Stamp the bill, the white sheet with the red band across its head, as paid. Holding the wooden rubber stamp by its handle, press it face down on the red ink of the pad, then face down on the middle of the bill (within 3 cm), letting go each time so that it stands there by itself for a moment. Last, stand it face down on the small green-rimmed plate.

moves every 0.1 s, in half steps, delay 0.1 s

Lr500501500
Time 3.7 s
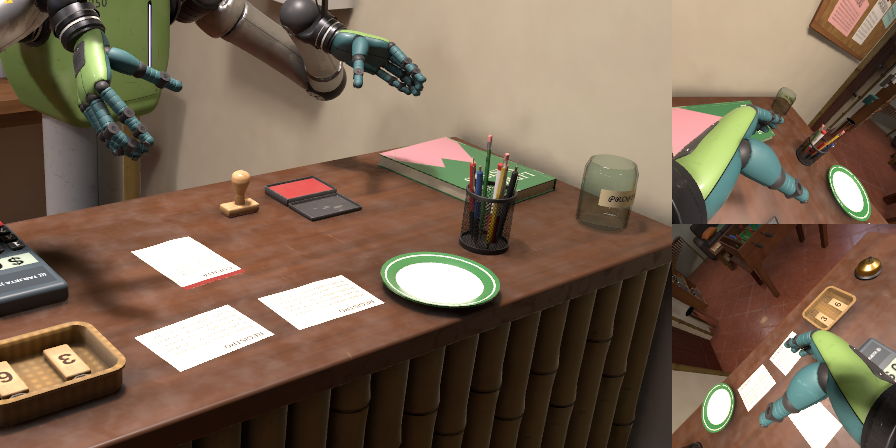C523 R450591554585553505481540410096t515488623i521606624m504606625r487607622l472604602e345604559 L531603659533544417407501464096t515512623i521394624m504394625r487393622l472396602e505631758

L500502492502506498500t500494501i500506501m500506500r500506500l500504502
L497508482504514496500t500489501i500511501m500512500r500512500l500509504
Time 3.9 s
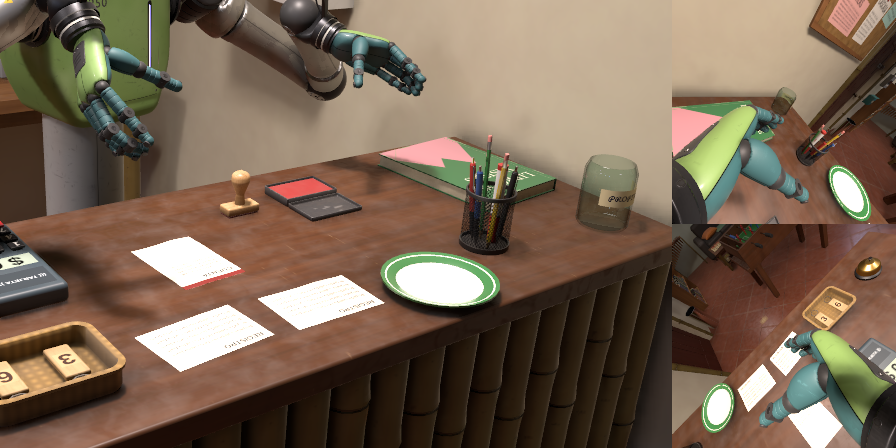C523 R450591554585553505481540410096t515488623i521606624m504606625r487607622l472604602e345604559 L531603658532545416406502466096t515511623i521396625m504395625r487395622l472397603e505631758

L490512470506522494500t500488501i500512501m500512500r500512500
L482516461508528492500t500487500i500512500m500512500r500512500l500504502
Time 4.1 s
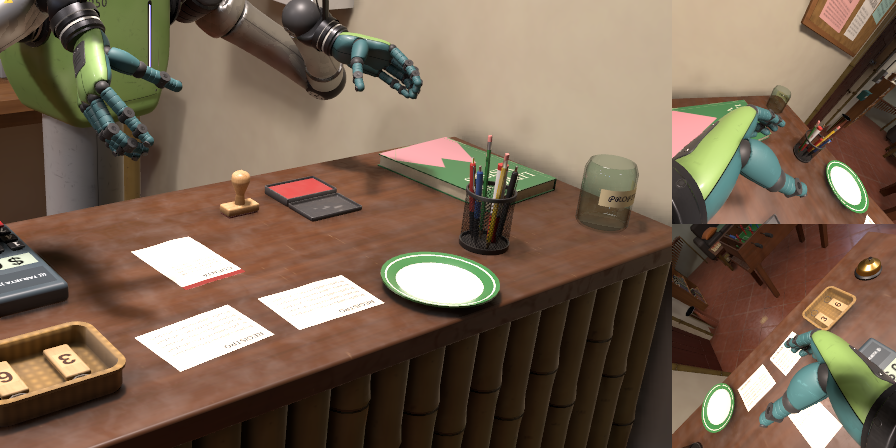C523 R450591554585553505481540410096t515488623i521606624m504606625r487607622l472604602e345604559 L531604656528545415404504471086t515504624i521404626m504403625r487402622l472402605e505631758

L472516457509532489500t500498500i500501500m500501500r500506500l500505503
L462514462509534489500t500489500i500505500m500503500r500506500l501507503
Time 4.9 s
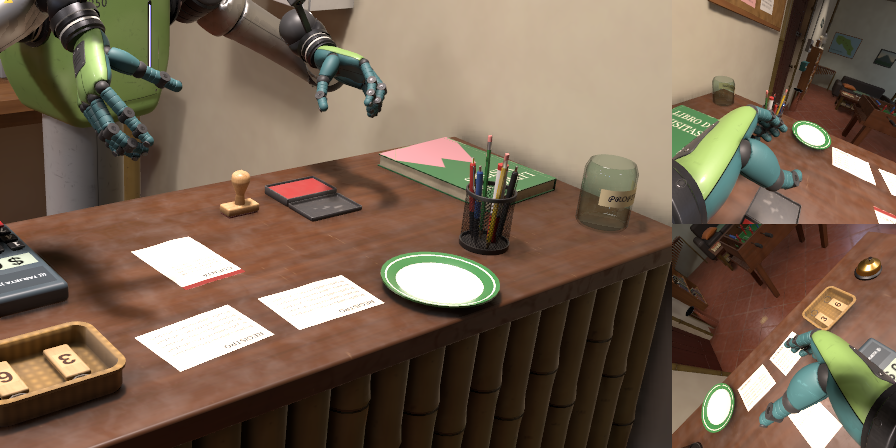C523 R450591554585553505481540410096t515488623i521606624m504606625r487607622l472604602e345604559 L511610642494556418404520521058t515487625i521415626m504412625r488414622l473412609e506627761

L445510485509534489500t500506500i500499500
L445510485510534491500
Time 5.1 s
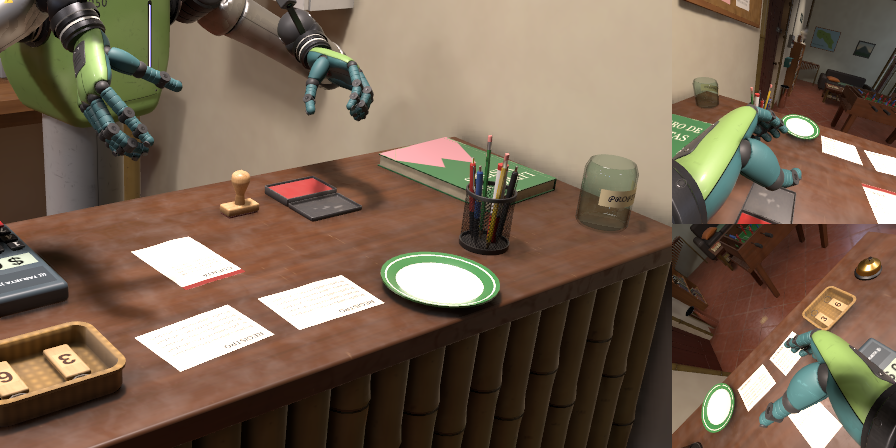C523 R450591554585553505481540410096t515488623i521606624m504606625r487607622l472604602e345604559 L505611640486560421409523534057t515487625i521415626m504415625r488414622l473412609e506626762

L447512487510534491500
L447514487509534489500
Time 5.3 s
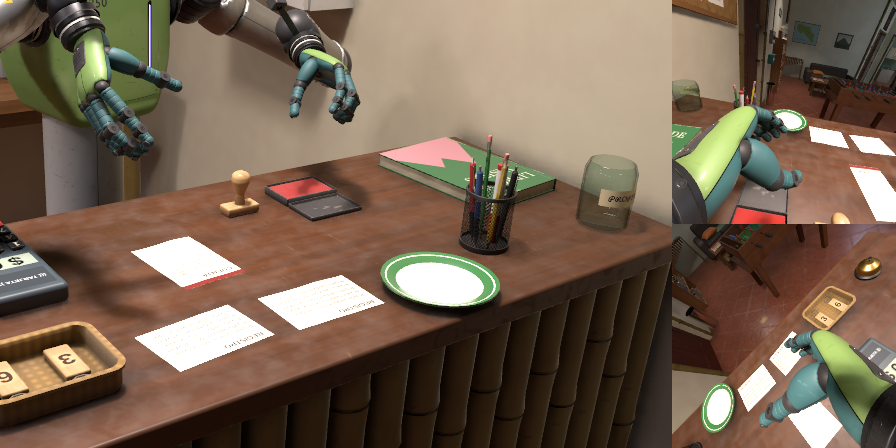C523 R450591554585553505481540410096t515488623i521606624m504606625r487607622l472604602e345604559 L499612639478563426415524546061t515491625i521415626m504415625r488414622l473412609e507625762

L447518485509534489500e514484491
L447520485509534489500
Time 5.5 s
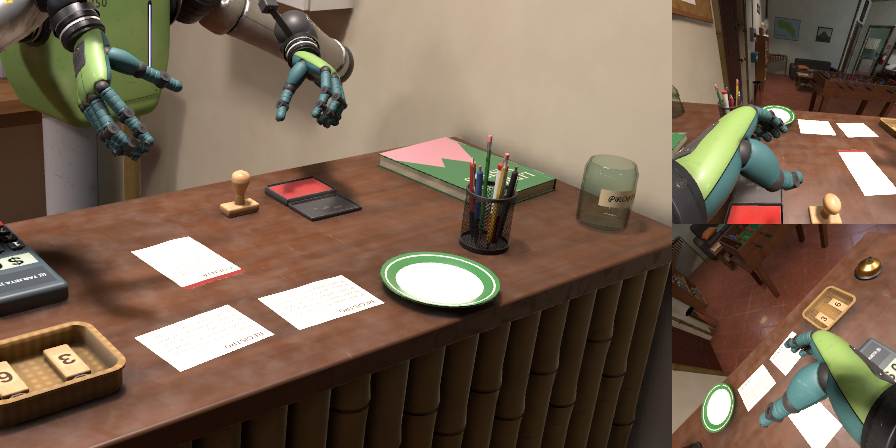C523 R450591554585553505481540410096t515488623i521606624m504606625r487607622l472604602e345604559 L491615637470568433425526560062t515492625i521414626m504415625r488414622l473412609e509623760

L451524484509534489500
L451528482509536489500
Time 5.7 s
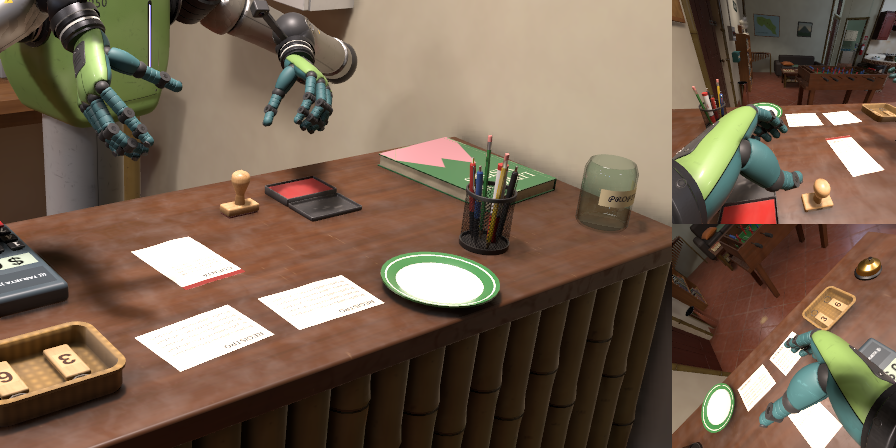C523 R450591554585553505481540410096t515488623i521606624m504606625r487607622l472604602e345604559 L487617636466570438431527568062t515492625i521414626m504415625r488414622l473412609e510622759

L457532482510534491500
L465534482510530491500
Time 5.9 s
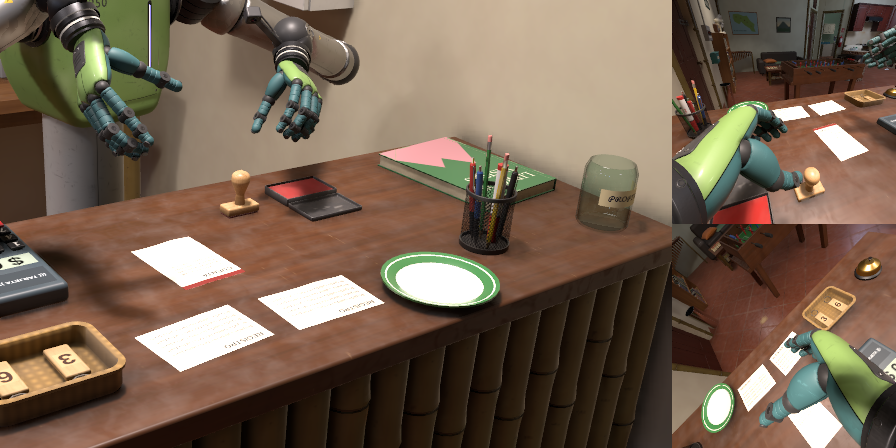C523 R450591554585553505481540410096t515488623i521606624m504606625r487607622l472604602e345604559 L482620634461574445442527577062t515492625i521414626m504415625r488414622l473412609e511622756

L473530485508526492500
L483524489506520494500
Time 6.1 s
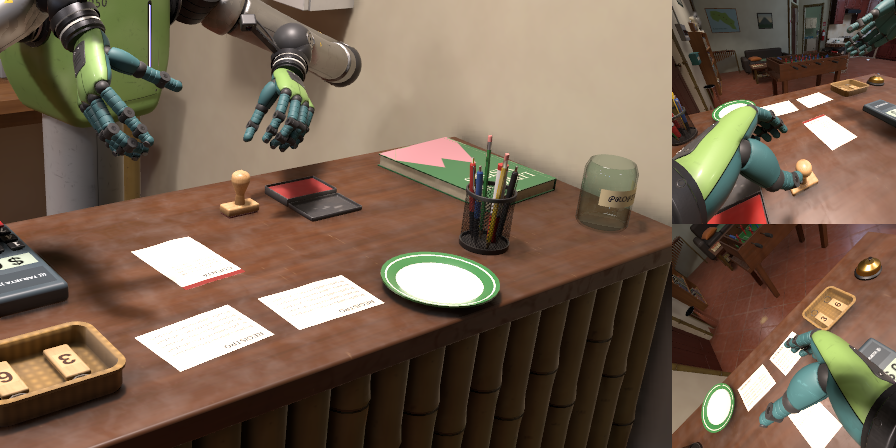C523 R450591554585553505481540410096t515488623i521606624m504606625r487607622l472604602e345604559 L478624633458577452452525584062t515492625i521414626m504415625r488414622l473412609e512622753

L492514492502512496500
hold
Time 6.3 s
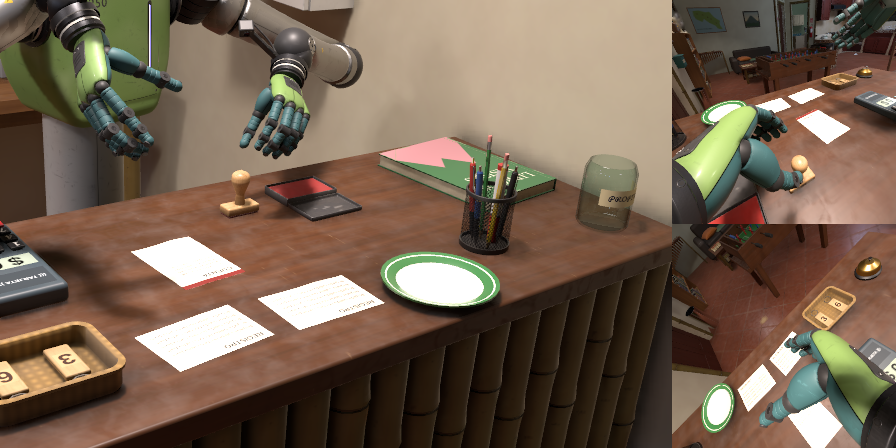C523 R450591554585553505481540410096t515488623i521606624m504606625r487607622l472604602e345604559 L476626632456579456458525587062t515492625i521414626m504415625r488414622l473412609e513622751

hold
L500502500l499501500
L494518498t500496500i500504500m500505500r500505500l499506500
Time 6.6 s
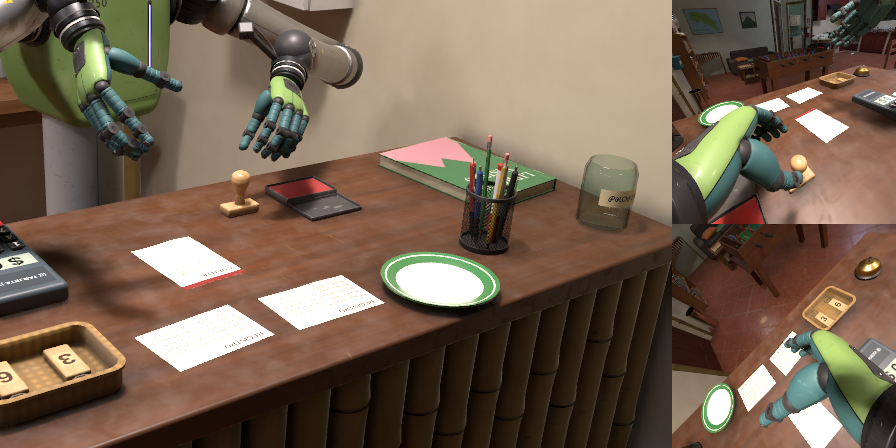C523 R450591554585553505481540410096t515488623i521606624m504606625r487607622l472604602e345604559 L476627631456579456459525587062t515492625i521414626m504415625r488414622l473412609e513622751

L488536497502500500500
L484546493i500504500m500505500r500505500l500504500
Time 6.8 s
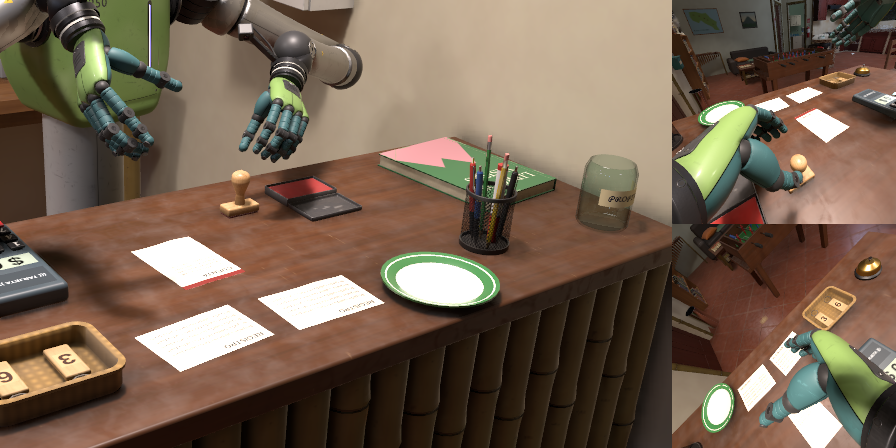C523 R450591554585553505481540410096t515488623i521606624m504606625r487607622l472604602e345604559 L476628631456579456459525587061t515491625i521415626m504416625r488415622l472414609e512623751

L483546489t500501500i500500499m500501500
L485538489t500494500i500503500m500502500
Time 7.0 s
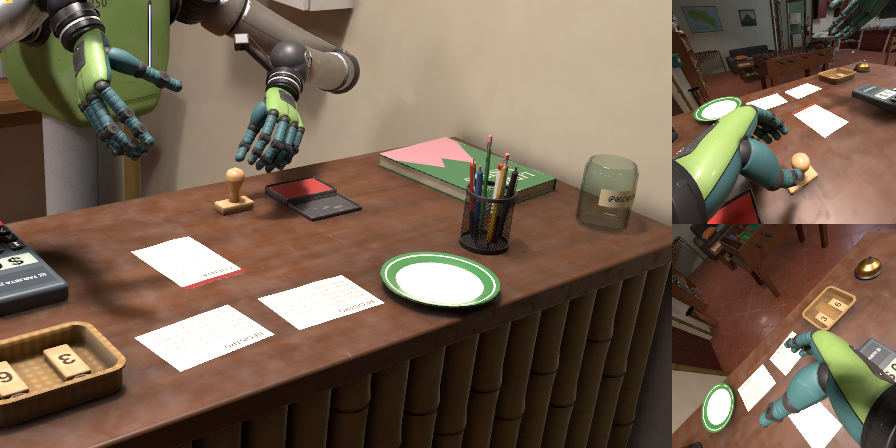C523 R450591554585553505481540410096t515488623i521606624m504606625r487607622l472604602e345604559 L474634630456579457459525588054t515488625i521419626m504420625r488419622l472418609e510627750

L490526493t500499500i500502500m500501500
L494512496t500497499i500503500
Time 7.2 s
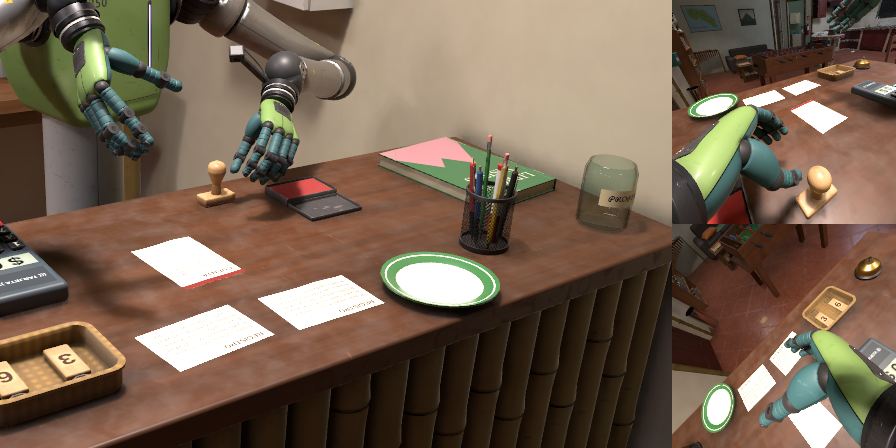C523 R450591554585553505481540410096t515488623i521606624m504606625r487607622l472604602e345604559 L473637629456579457459525588054t515488625i521419625m504420625r488420622l472418609e509629749

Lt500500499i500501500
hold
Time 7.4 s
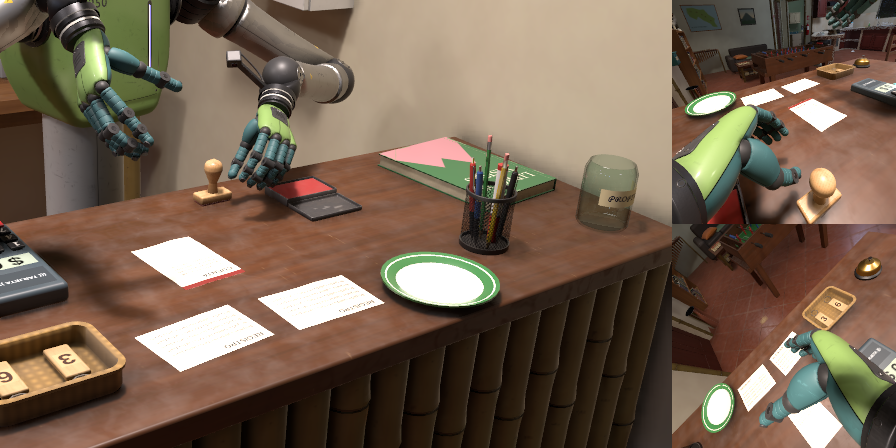C523 R450591554585553505481540410096t515488623i521606624m504606625r487607622l472604602e345604559 L472639629456579457459525588050t515485624i521421625m504421625r488420622l472418609e509630749

hold
L504486508t500503501i500497500m500497500r500497500l500497500
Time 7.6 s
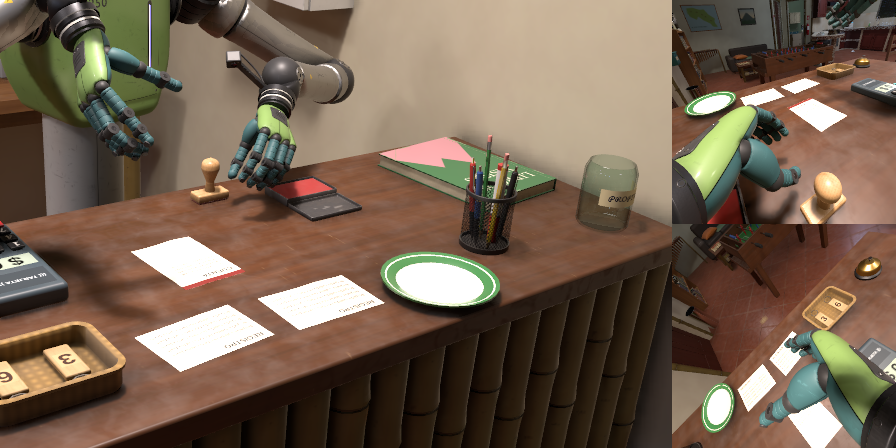C523 R450591554585553505481540410096t515488623i521606624m504606625r487607622l472604602e345604559 L472639629456579457459525588050t515485624i521421625m504421625r488420622l472418609e509630749

L507470518
L498460534m500497500r500498500
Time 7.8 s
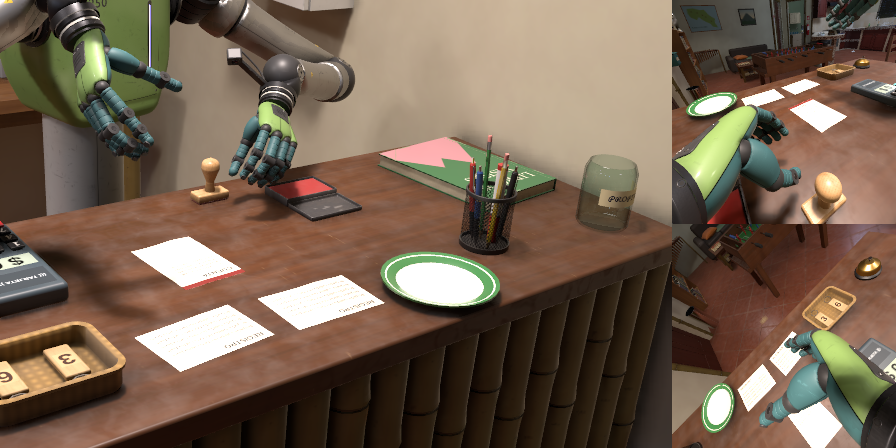C523 R450591554585553505481540410096t515488623i521606624m504606625r487607622l472604602e345604559 L472637630456579457458525588053t515487624i521420625m504420625r488418622l472416609e509629749

L482460547t500501500
L459478552
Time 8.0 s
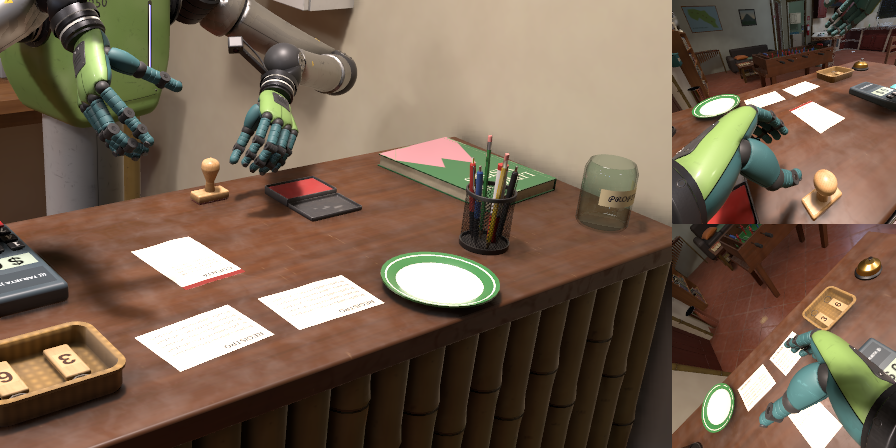C523 R450591554585553505481540410096t515488623i521606624m504606625r487607622l472604602e345604559 L471631636457579457459525588055t515488625i521418625m504418625r488417622l472415609e510625754

L456498538500500502500
L475504517
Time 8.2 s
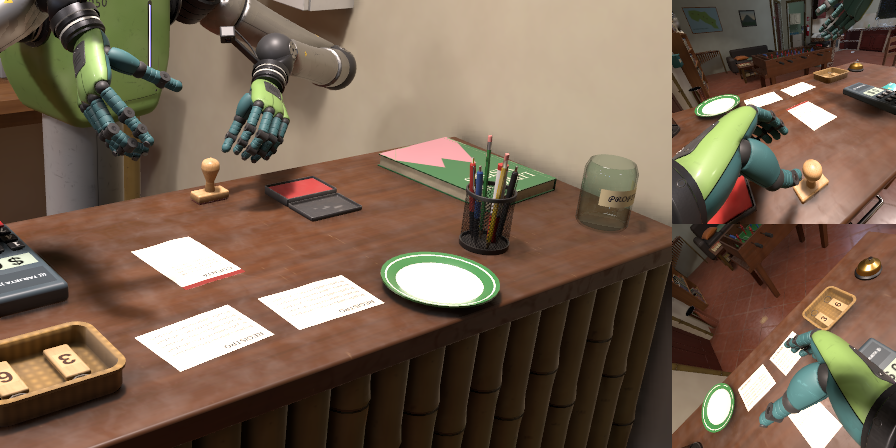C523 R450591554585553505481540410096t515488623i521606624m504606625r487607622l472604602e345604559 L466631640456579457458525587056t515489625i521418625m504418625r488417622l472415609e509625757

hold
hold
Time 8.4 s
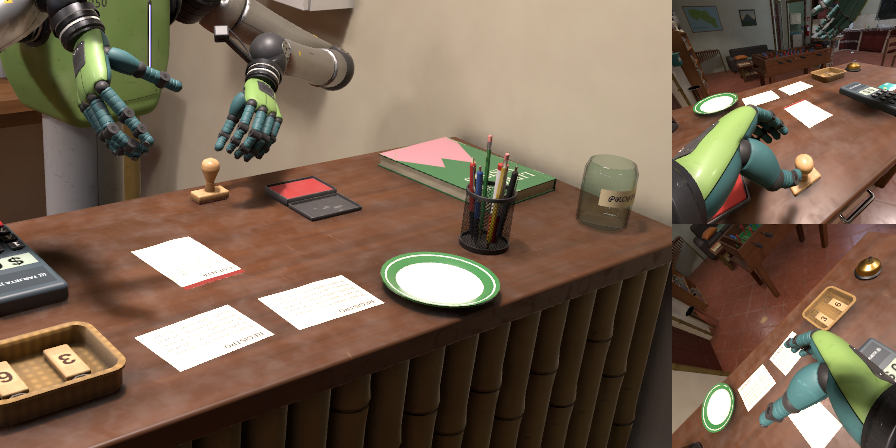C523 R450591554585553505481540410096t515488623i521606624m504606625r487607622l472604602e345604559 L465631641456579457458524588056t515489625i521418625m504418625r488417622l472415609e508625758

hold
L496498504500510500500t500499500i500501500m500501500r500503500l500503500
L488500509500520500500t500493500i500503500m500502500
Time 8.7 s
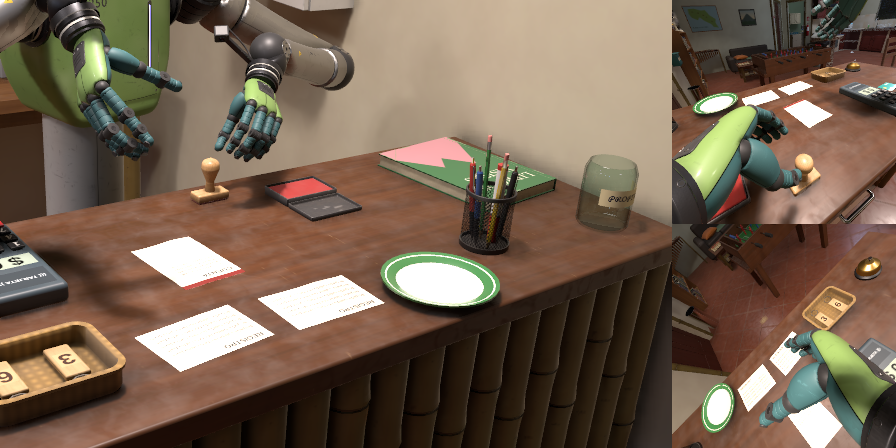C523 R450591554585553505481540410096t515488623i521606624m504606625r487607622l472604602e345604559 L465631641456579457458524588056t515489625i521418625m504418625r488417622l472415609e508625758

L482514505500528500500t500498500i500502500r500502500
L480528495500532500500t500496500i500503500m500502500
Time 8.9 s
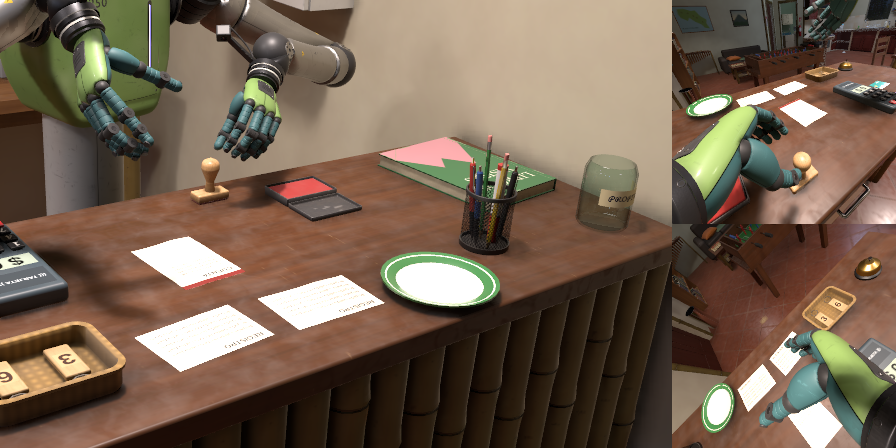C523 R450591554585553505481540410096t515488623i521606624m504606625r487607622l472604602e345604559 L463631642453579460465524590053t515487625i521419625m504419625r488419622l472417609e509623759

L482532491500534500500t500501500i500501500e511490483
L484530491500530500500e511492479
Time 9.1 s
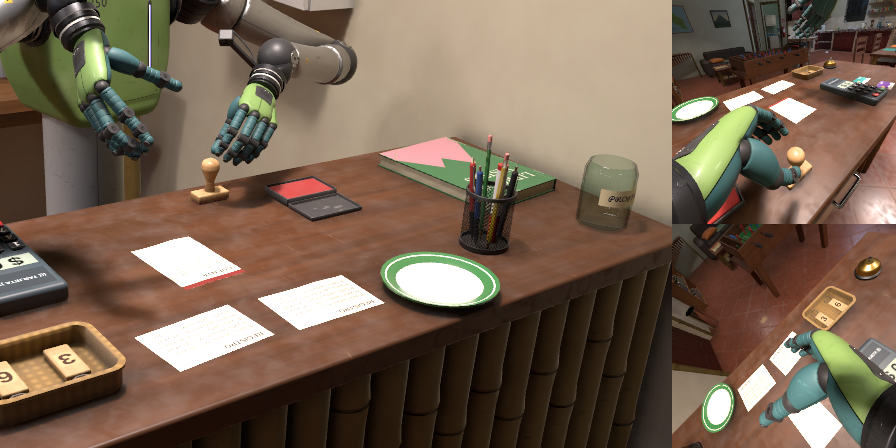C523 R450591554585553505481540410096t515488623i521606624m504606625r487607622l472604602e345604559 L461634642449579466476524594050t515485625i521421625m504420625r488420622l472418609e510622758

L490524493500518500500i500499500
L492516496
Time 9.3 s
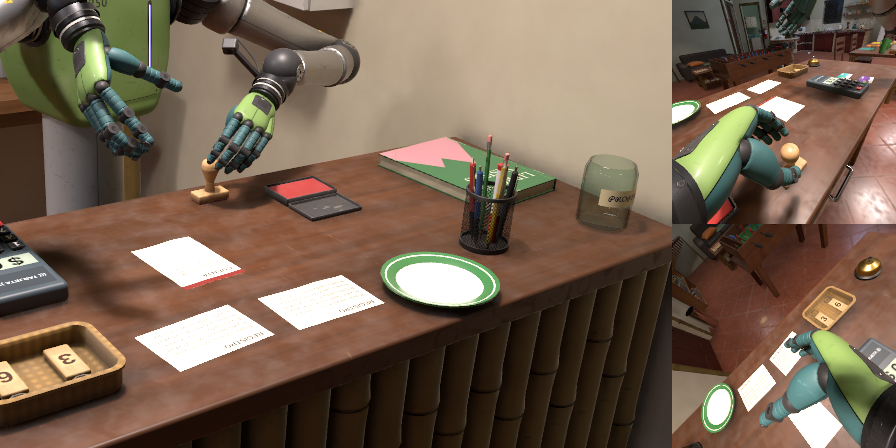C523 R450591554585553505481540410096t515488623i521606624m504606625r487607622l472604602e345604559 L459638641445579473488525596050t515485625i521421625m504420625r488420622l472418609e511622755

hold
L498502500
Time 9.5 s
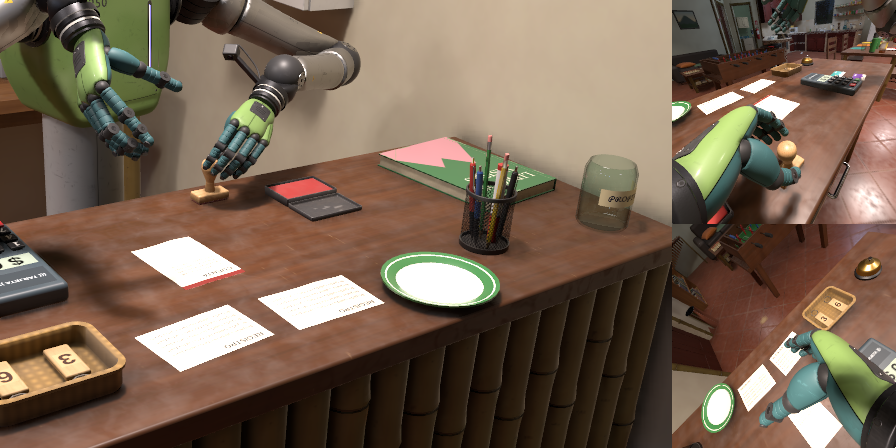C523 R450591554585553505481540410096t515488623i521606624m504606625r487607622l472604602e345604559 L458639640444579474490525596050t515486625i521421625m504420625r488420622l472418609e511622755

hold
hold
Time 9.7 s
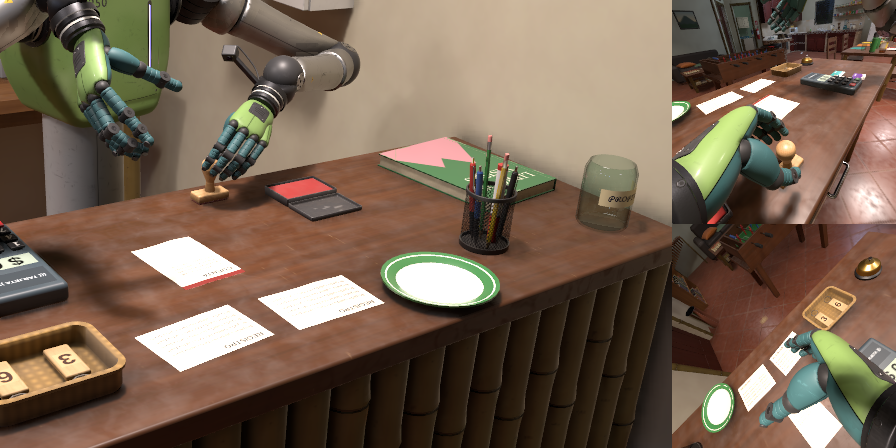C523 R450591554585553505481540410096t515488623i521606624m504606625r487607622l472604602e345604559 L458639640444579474489525596050t515486625i521421625m504420625r488420622l472418609e511622755

Lt500497500i500503500m500503500r500503500l500504500
Lt500492500i500508500m500509500r500508500l500510500
Lt500488500i500512500m500512500r500512500l500513500
Lt500488500i500512500m500512500r500512500l500513500
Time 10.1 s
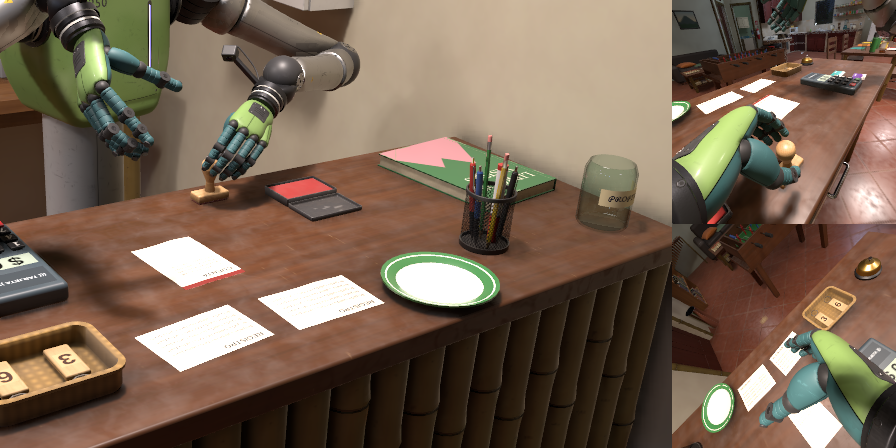C523 R450591554585553505481540410096t515488623i521606624m504606625r487607622l472604602e345604559 L458639640444579474489525596040t515481625i521426625m504426626r488425622l472425609e511622755

Lt500489500i500511500r500511500l500505500
Lt500496498i500502499m500502499r500506500l500504500
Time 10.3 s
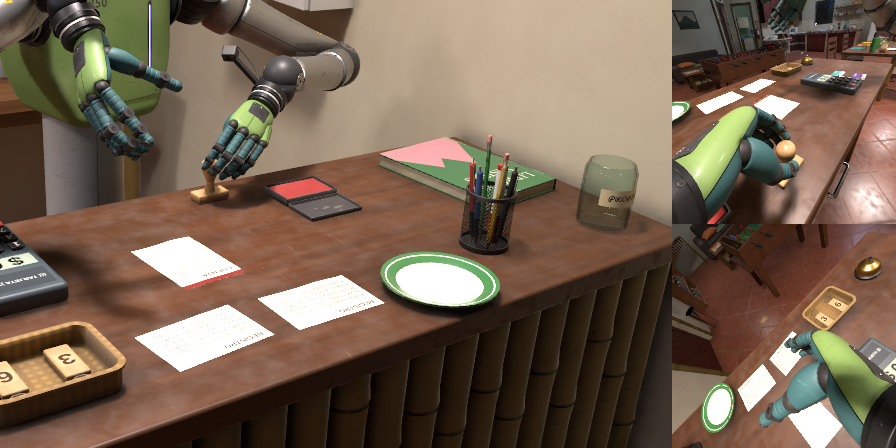C523 R450591554585553505481540410096t515488623i521606624m504606625r487607622l472604602e345604559 L458639640444579474489525596028t515475625i521432626m504432626r488431622l472431609e511622755

Lt501489496i500504498m500502498
Lt501483494i500507497m500504498
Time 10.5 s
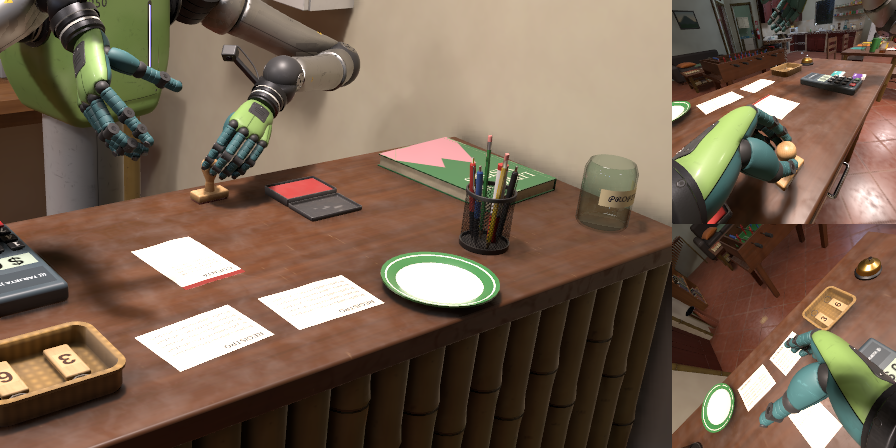C523 R450591554585553505481540410096t515488623i521606624m504606625r487607622l472604602e345604559 L458639640444579474489525596026t515474625i521434625m504433626r488437622l472434609e511622755

Lt501483495i500508498m500505498
Li499510498m500507498r500501500l500501500
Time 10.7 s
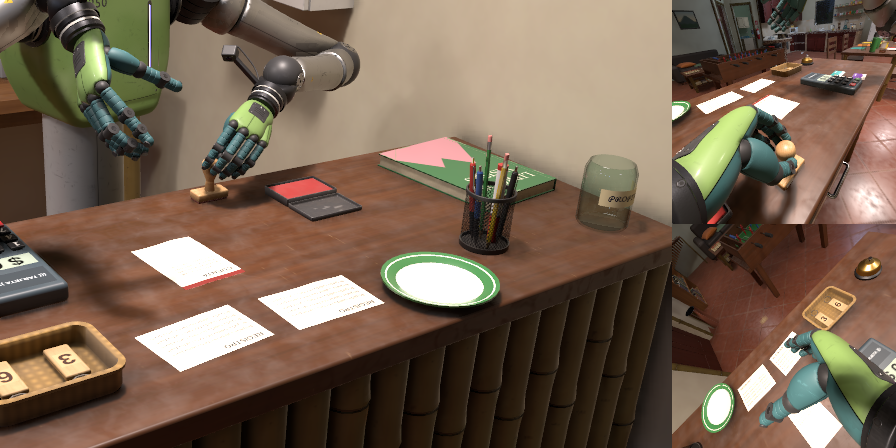C523 R450591554585553505481540410096t515488623i521606624m504606625r487607622l472604602e345604559 L458639640444579474489525596024t516472624i521433625m504432625r488437622l472435609e511622755

Lt501485496
hold
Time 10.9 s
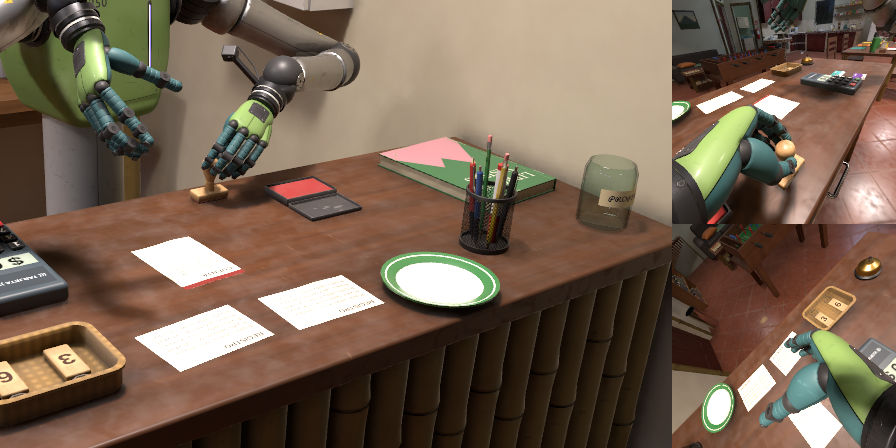C523 R450591554585553505481540410096t515488623i521606624m504606625r487607622l472604602e345604559 L458639640444579474489525596024t515472623i521433625m504432625r488438622l472436609e511622755

hold
L504480500
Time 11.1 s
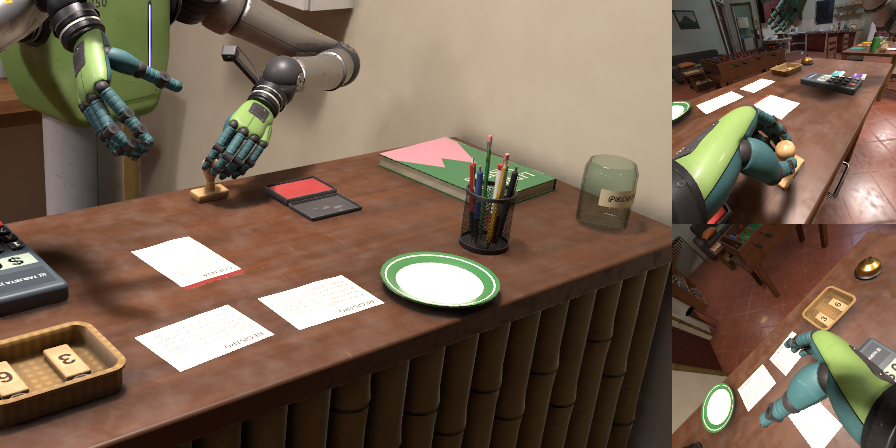C523 R450591554585553505481540410096t515488623i521606624m504606625r487607622l472604602e345604559 L458639640444579474489525596024t515472624i521434625m504433625r488438622l472436609e511622755

L512460503
L535446510
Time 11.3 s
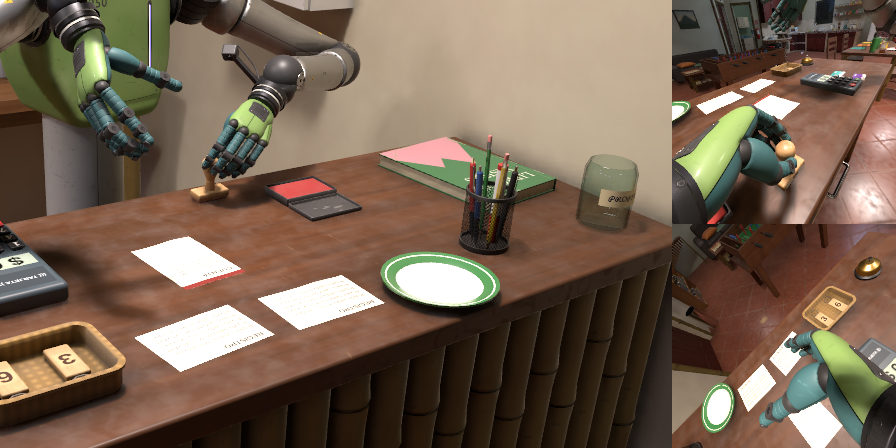C523 R450591554585553505481540410096t515488623i521606624m504606625r487607622l472604602e345604559 L459637640444579474489525596024t515472624i521434625m504433625r488438622l472436609e512620755

L557442519
L581450526
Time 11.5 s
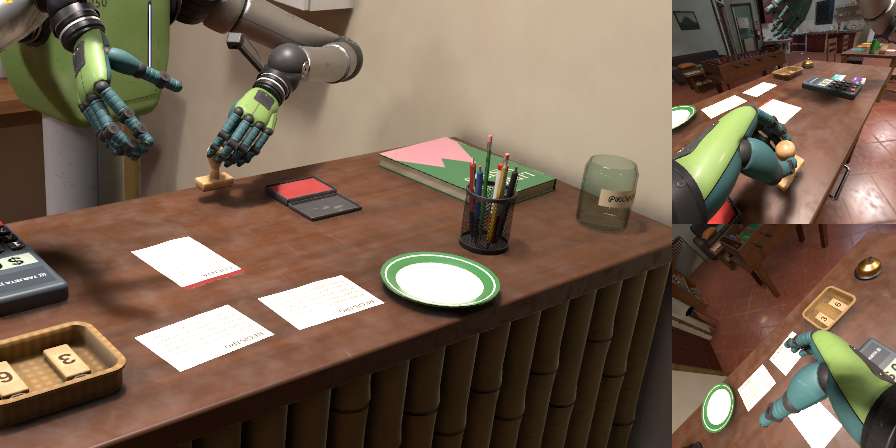C523 R450591554585553505481540410096t515488623i521606624m504606625r487607622l472604602e345604559 L461632641444579474489525596024t515472624i521434625m504433625r488438622l472436609e513618756

L596468531500502500500
L606486533
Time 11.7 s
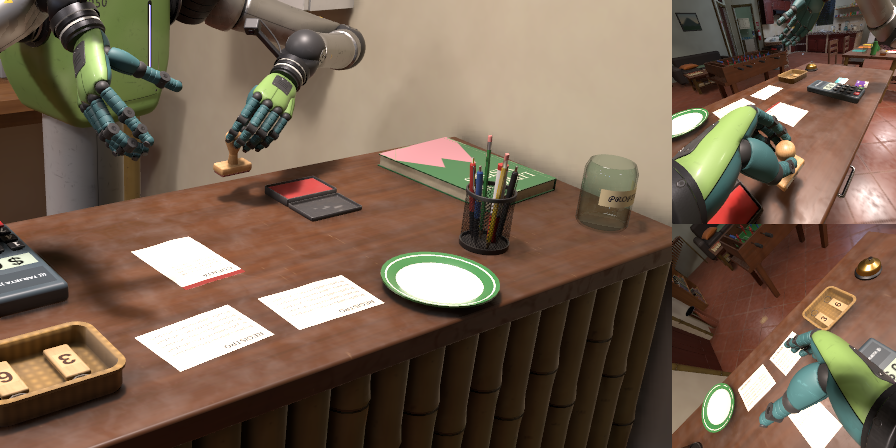C523 R450591554585553505481540410096t515488623i521606624m504606625r487607622l472604602e345604559 L473626645445579474490525596024t515472624i521434625m504433625r488438622l472436609e513610763

L602504533
L588524530
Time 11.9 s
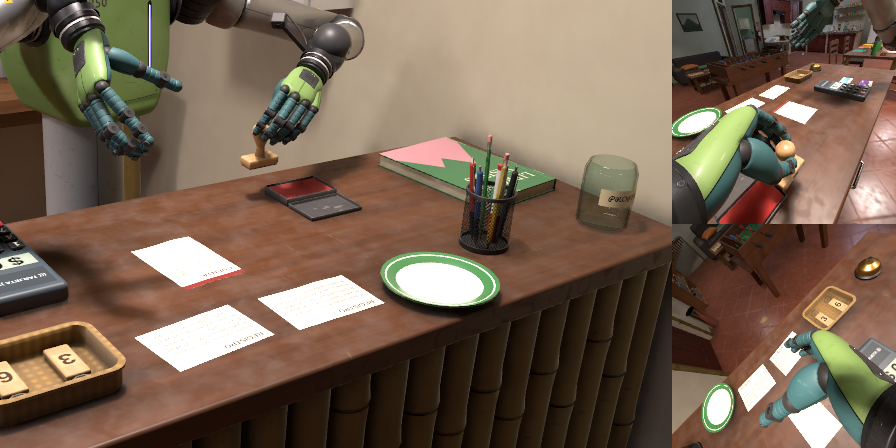C523 R450591554585553505481540410096t515488623i521606624m504606625r487607622l472604602e345604559 L481625648445579474490525596024t515472624i521434625m504433625r488438622l472436609e512609766

L567536523498502502500
L541538512
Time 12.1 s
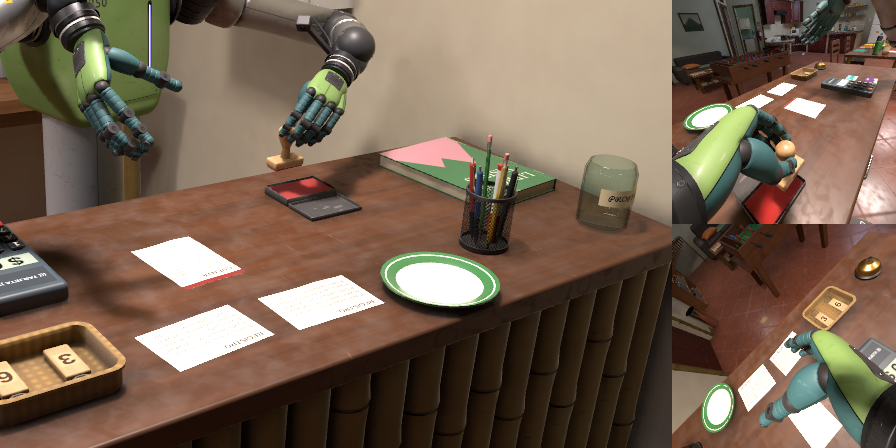C523 R450591554585553505481540410096t515488623i521606624m504606625r487607622l472604602e345604559 L491627651445579474490525596024t515472624i521434625m504433625r488438622l472436609e510608769

L518532505
L504518502
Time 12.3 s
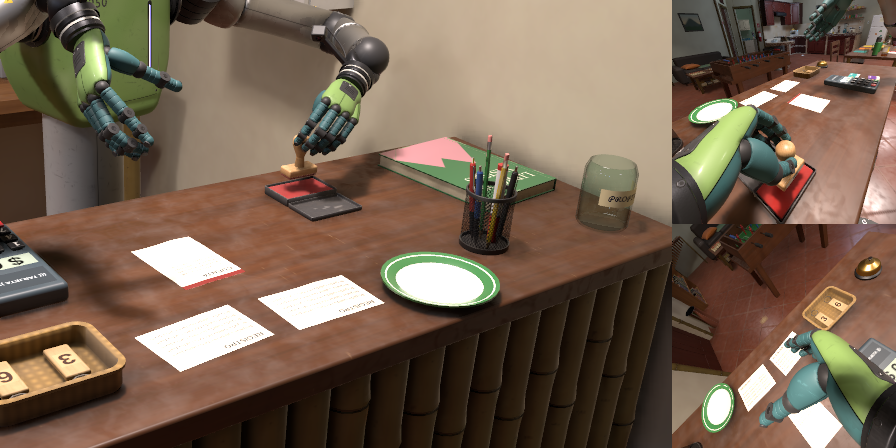C523 R450591554585553505481540410096t515488623i521606624m504606625r487607622l472604602e345604559 L497631653444578474490526596024t515472624i521434625m504433625r488438622l472436609e509610770

L500506500502500498500
hold
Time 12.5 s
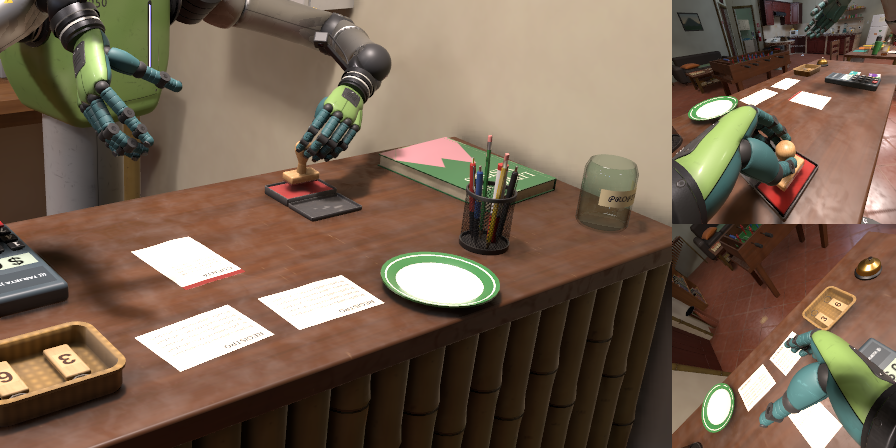C523 R450591554585553505481540410096t515488623i521606624m504606625r487607622l472604602e345604559 L497633653444579474490525596024t515472624i521434625m504433625r488438622l472436609e509610770

hold
L500506500
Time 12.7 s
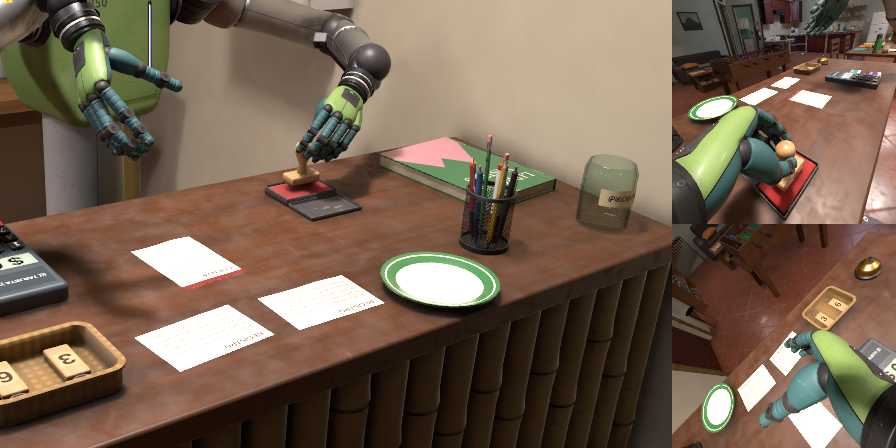C523 R450591554585553505481540410096t515488623i521606624m504606625r487607622l472604602e345604559 L497633653445579474491525596024t515472624i521434625m504433625r488438622l472436609e509610770

L500512500
L500514500
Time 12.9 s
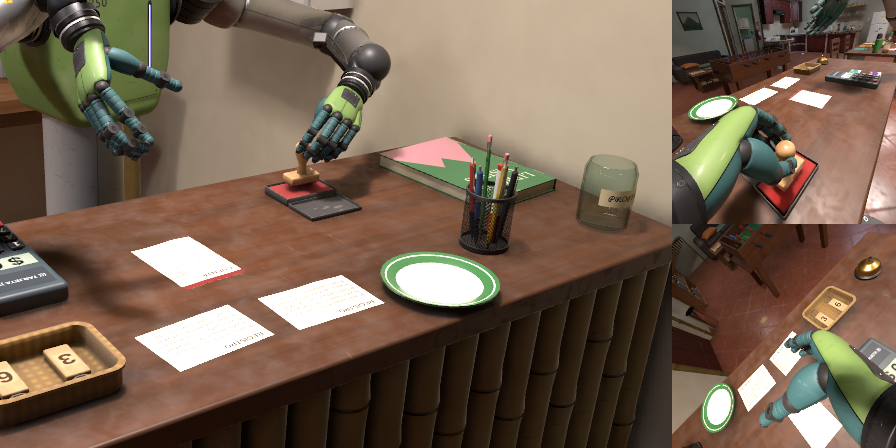C523 R450591554585553505481540410096t515488623i521606624m504606625r487607622l472604602e345604559 L497634653445579474491525596024t515472624i521434625m504433625r488438622l472436609e509610770

L500512500
L500510500
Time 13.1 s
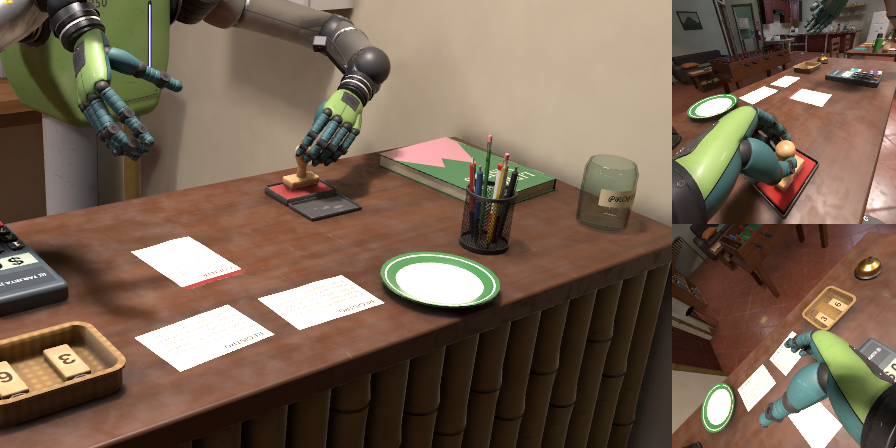C523 R450591554585553505481540410096t515488623i521606624m504606625r487607622l472604602e345604559 L497635653444579474491525596024t515472624i521434625m504433625r488438622l472436609e509611770

L500506500t500485496i500510497
L500506500
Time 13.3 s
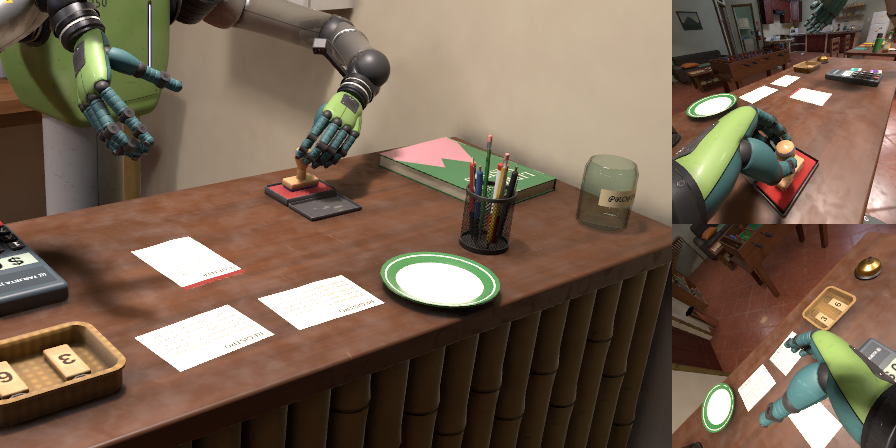C523 R450591554585553505481540410096t515488623i521606624m504606625r487607622l472604602e345604559 L497636653444579474491525596024t516472624i521434625m504433625r488438622l472436609e509611770

hold
hold
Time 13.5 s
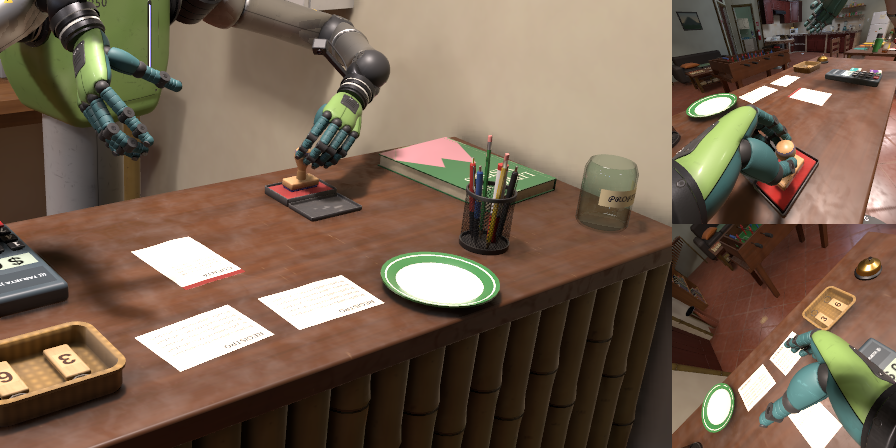C523 R450591554585553505481540410096t515488623i521606624m504606625r487607622l472604602e345604559 L497636653444579474491525596023t516472624i521434625m504433625r488438622l472436609e509611770

L500498500t499489497i499507498m501504498
L500492500t500496499i500502499m500502499
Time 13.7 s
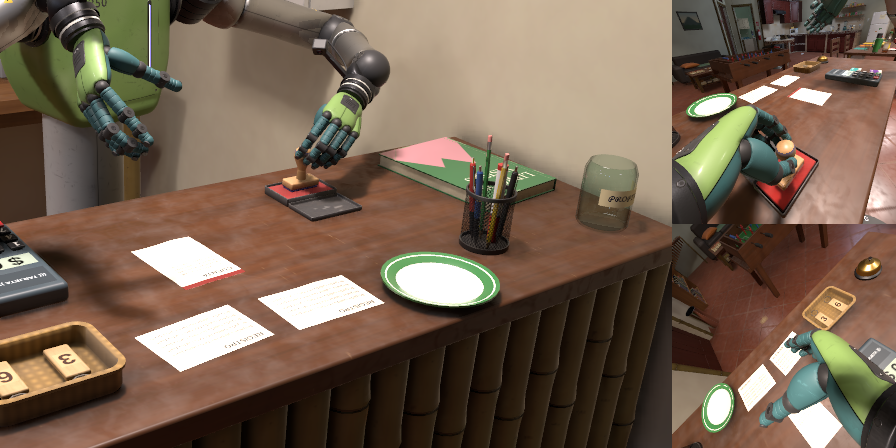C523 R450591554585553505481540410096t515488623i521606624m504606625r487607622l472604602e345604559 L497636653444579474491525596023t516472624i521434625m504433625r488438622l472436609e509611770

Lt501500500i500499500m500499500r500499500l500499500
L500496500t501501500i500499500m500499500r500498500l500498500
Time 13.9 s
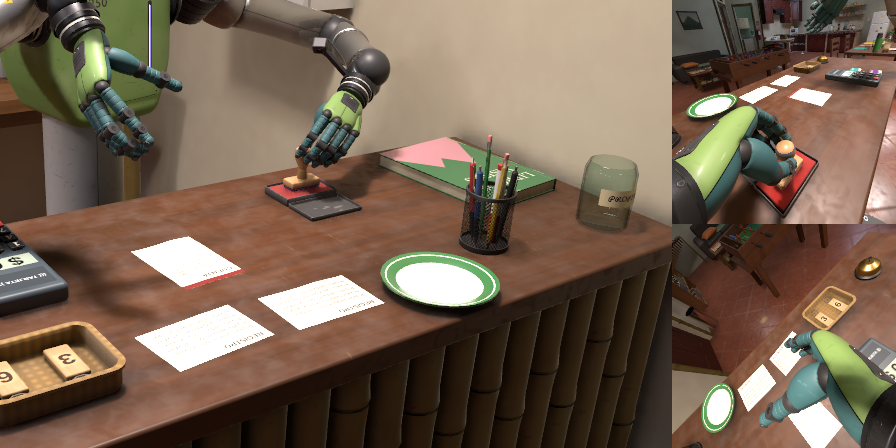C523 R450591554585553505481540410096t515488623i521606624m504606625r487607622l472604602e345604559 L497635653444579474491525596025t515473624i521434625m504433625r488438622l472436609e509611770

Lt500501500i500498500m500498500r500497500l500497500
Lt500502500i500498500m500498500r500497500l500497500
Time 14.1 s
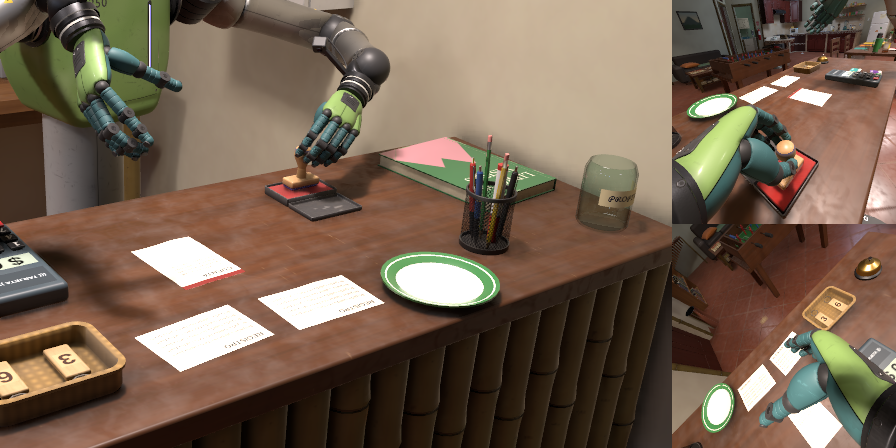C523 R450591554585553505481540410096t515488623i521606624m504606625r487607622l472604602e345604559 L497635653445579474491525596027t516474624i521432625m504431625r488437622l473435609e509611770

Lt500506500i500494500m500495500r500493500l500493500
L500500500500498500500t500510500i500490500m500491500r500487500l500486500
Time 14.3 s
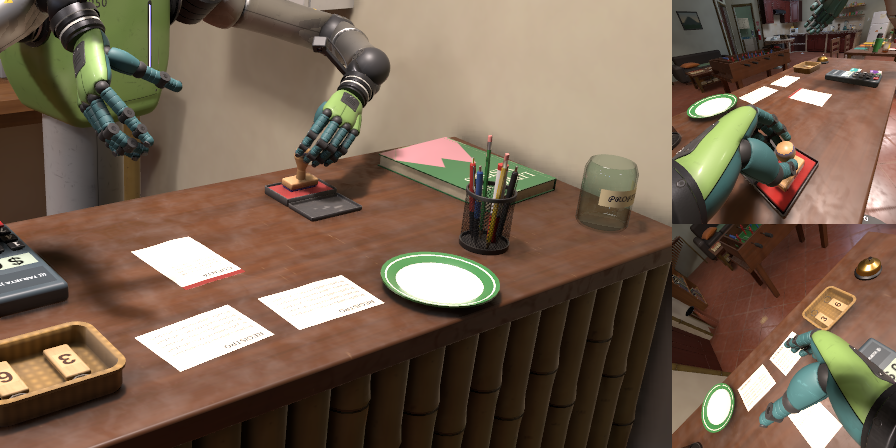C523 R450591554585553505481540410096t515488623i521606624m504606625r487607622l472604602e345604559 L497635653445579474491525596032t515476624i521430625m504429625r488434622l473431609e509611770

L500500502498488502500r500487500
L500502502498476502500r500492500
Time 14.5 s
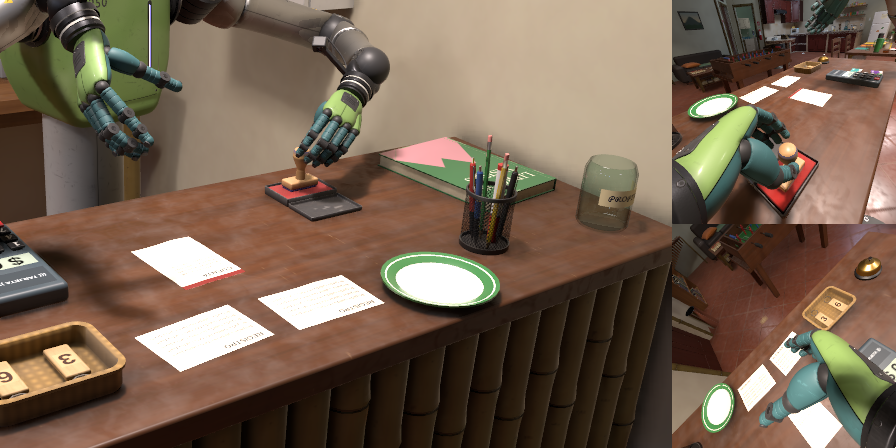C523 R450591554585553505481540410096t515488623i521606624m504606625r487607622l472604602e345604559 L497635653445579473489525596042t515481624i521424625m504424625r488426622l473423609e509611770

L500502502500470502500
L498500502500472502500
